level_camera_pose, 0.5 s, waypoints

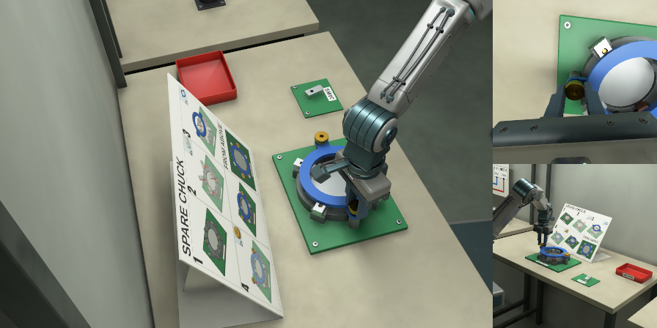R 163 858 598, 0 100 0, -44 0 90, 28. Base. Camera 938, -5 77 64, 100 6 0
R541714399500600500456500590028 B500500500

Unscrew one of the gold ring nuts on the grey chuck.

R541714399500600500459500591038
